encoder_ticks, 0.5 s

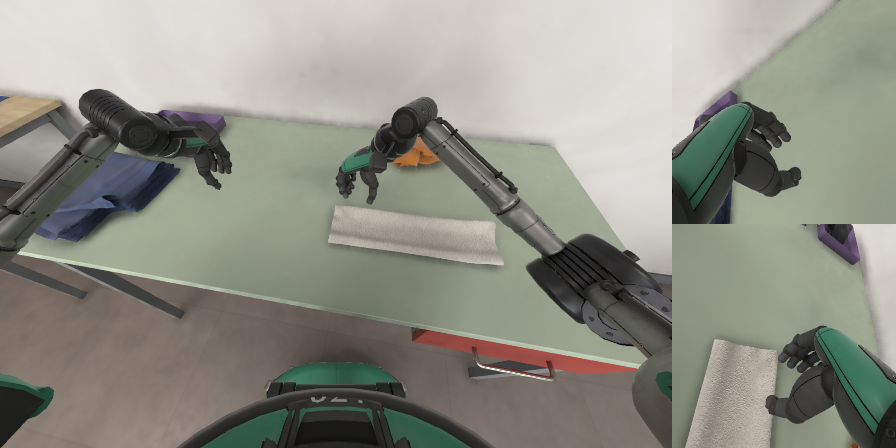R joints 55 28 -46 97 60 -83 -12, 516 -53 895, -7 -11 -99, 51 85 -13, 47, tips 15 16 124, 21 78 126, 4 78 125, -13 78 122, -27 80 110. L joints 40 56 -27 114 47 -77 31, 536 267 940, 3 0 -100, -100 8 -3, 36, tips 15 -21 124, 21 -72 126, 4 -72 125, -13 -72 122, -28 -75 109. Torso joints 244. Base. Head 0 46. Camera 133 0 1288, 60 0 -80, 0 -100 0
2678,2366,1529,3146,2729,1108,1917,47,15,16,124,21,78,126,4,78,125,-13,78,122,-27,80,110,2498,2689,1745,3346,2585,1175,2401,36,15,-21,124,21,-72,126,4,-72,125,-13,-72,122,-28,-75,109,244,0,0,2048,2048,2568

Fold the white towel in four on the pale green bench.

2675,2317,1488,3096,2784,1122,1742,47,15,16,124,21,78,126,4,78,125,-13,79,122,-27,81,110,2488,2680,1753,3335,2543,1243,2400,36,15,-21,124,21,-72,126,4,-72,125,-13,-73,122,-27,-74,109,244,0,0,2048,2048,2568
